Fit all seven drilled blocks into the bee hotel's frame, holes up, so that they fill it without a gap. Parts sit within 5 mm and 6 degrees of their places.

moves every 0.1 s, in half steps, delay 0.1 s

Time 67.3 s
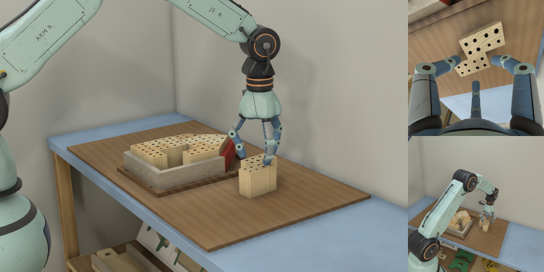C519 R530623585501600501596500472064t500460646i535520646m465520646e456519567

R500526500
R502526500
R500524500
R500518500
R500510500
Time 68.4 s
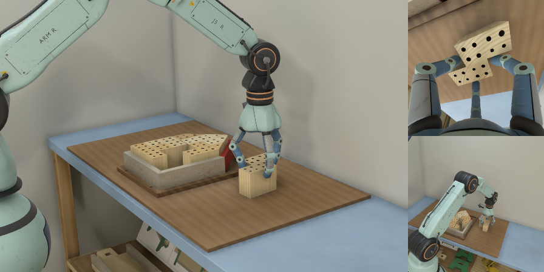C519 R530631585501600500596499472064t500460646i534520646m465520646e459522567

Rt500511500i490495500m510495500
Ri500500501
Rt500504498i492495497m506497498
Rt500510496i483490493m513492494
R500498500t500514494i477486489m518489491
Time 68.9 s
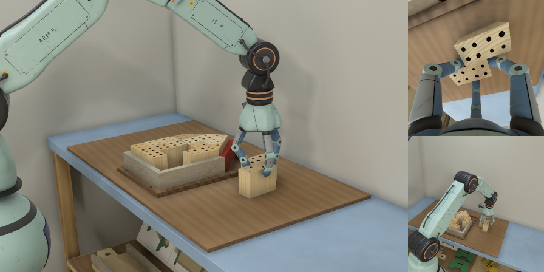C519 R530630585502600500596498472047t500469647i528517647m474516647e459522567

R500484500t500515494i480488491
R498468501i482488491m516490493
R493450502
R485440504
R473440508500502500500i483487492
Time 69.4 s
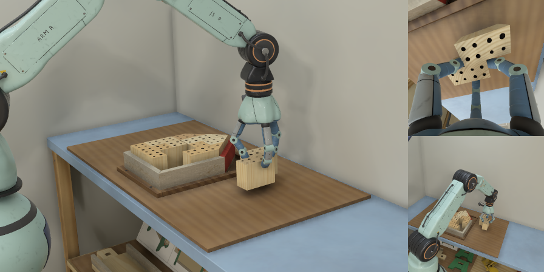C519 R529624585502600500596498472043t500469646i525515646m476514645e456519567

R462446511
R453454515500504502500
R444462519501506502500
R431470522502506500500
R418476525500506500500
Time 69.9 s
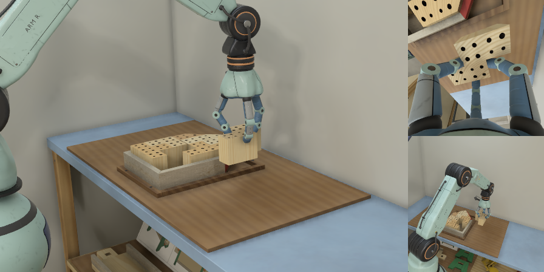C519 R518611589502600500595498469043t500468646i525515646m476514645e445508566

R407484527500506502500i484487491m515491493
R405490528500506502500
R409494529
R413498528
R426504523
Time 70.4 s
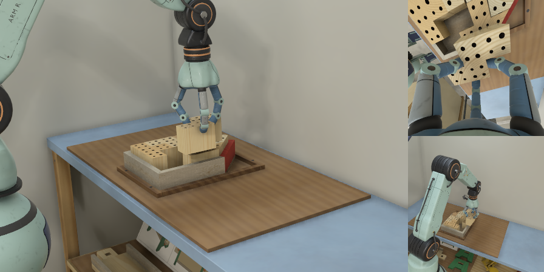C519 R494608596502600500593498464043t500468646i525515645m476514645e428497566

R442510517501502502500t500516494i484486492m514490494
R465516510
R482520506
R493512502
hold
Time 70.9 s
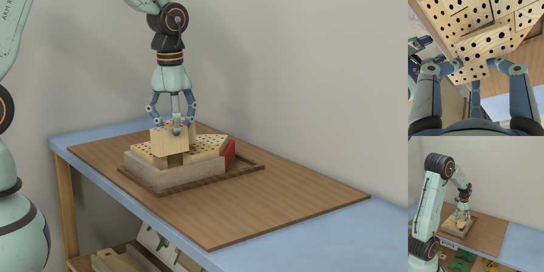C519 R481611600502600500593499463043t500468646i526514645m476513645e422495566

R500500500
R500500500
R500500500500498500500
R502502500500496500500
R504504499501494502500
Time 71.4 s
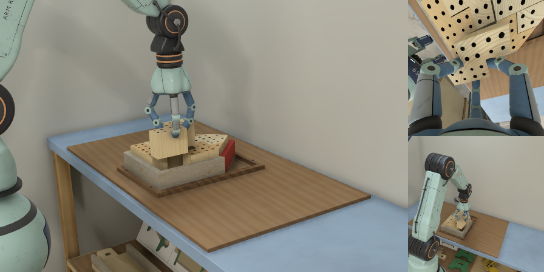C519 R481612600501600500593499464043t500468646i526514645m476513645e422495566

R504504499501492502500
R504504499501492502500i485485492m513490494
R504504499
R502504500500498500500
R500506500
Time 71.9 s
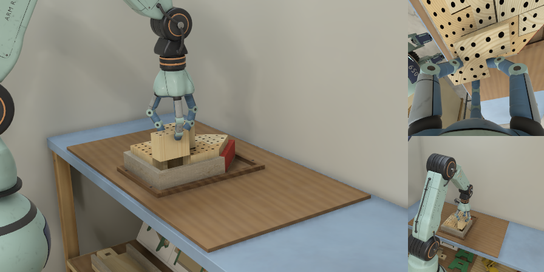C519 R482613600500600501595501470043t500468646i526513645m476513645e424496567

R500510500
R500510500
R500510500m512490495
R500510500
R500510500
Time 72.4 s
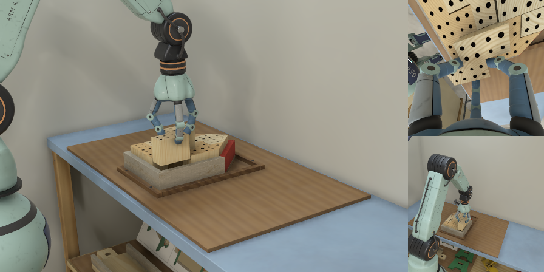C519 R482616600500600501595501470043t500468646i526513645m476513645e426497567

R500510500
R500510500
R500510500
R500510500
R500510500
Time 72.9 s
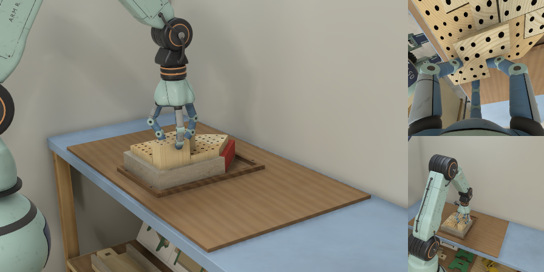C519 R482619600500600501595500470043t500468646i526513645m476513645e427498568

R500510500m511490495
R500510500
R498510500
R498510500
R500510500
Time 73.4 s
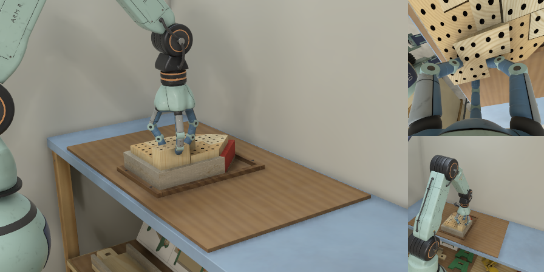C519 R482622600500600501595500470043t500468646i526513645m476513645e429499569

R500510500
R500510500t500513496i488490495m508493497
R500506500t500504499i496496499m503497499
Rt500499500i501500500m499500500
Rt500497500i503501500m497501500
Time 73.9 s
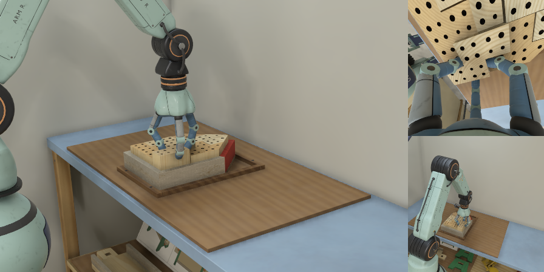C519 R482625600500600501595500470045t500467646i526514646m476513646e430500570

Rt500496500i504502500m496502500
Rt500494500i507505500m491506500
Rt500496500m492506501
Rm495504501
hold
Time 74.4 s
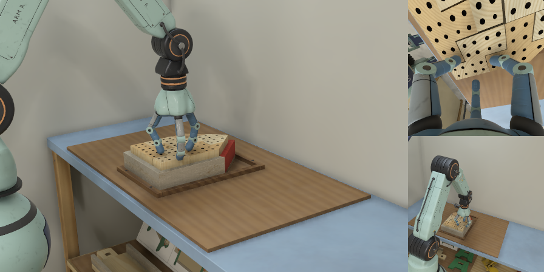C519 R482624600500600501595500470062t500460646i533519646m467519646e430500570

Rm499501500
Ri500501501
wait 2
R500478500500500498500
R500450500504500493500
R496424499512500476500
R495410497520500462500t500494500i505503500m495503500
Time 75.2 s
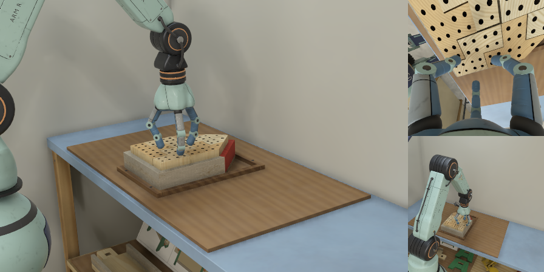C519 R482619600502600502595499470064t500460646i535520647m465520646e426497568

R495400497527500449500
R495400497530500444500
R496402499526500451500
R498412500519500465500
R500434500511500482500
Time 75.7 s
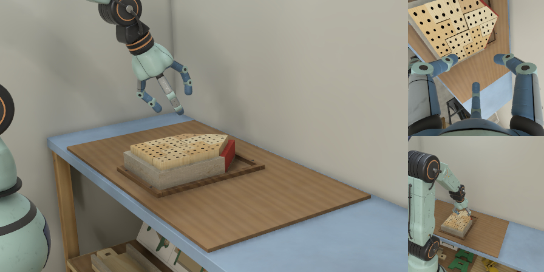C519 R482593600544586524587465465075t500455646i539523647m461522646e395487550

R502454500
R502476500500500498500
hold
hold
hold
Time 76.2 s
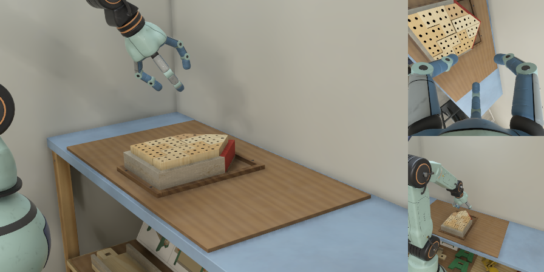C519 R482582600551581528584459464075t500454646i539523647m461523646e386487545

hold
hold
hold
hold
hold
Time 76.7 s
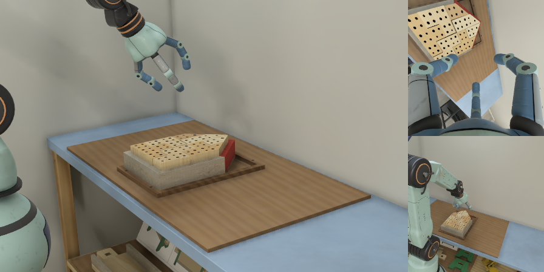C519 R482582600551581528584460464075t500454646i539523647m461523646e386487545

hold
hold
hold
hold
hold
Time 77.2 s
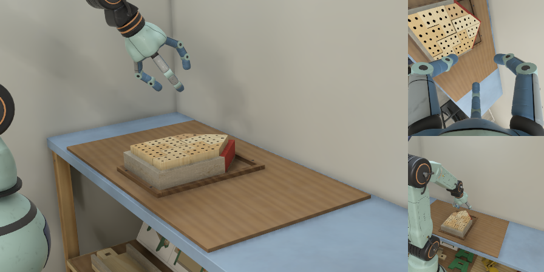C519 R482582600551581528584460464075t500454646i539523647m461523646e386487545

done
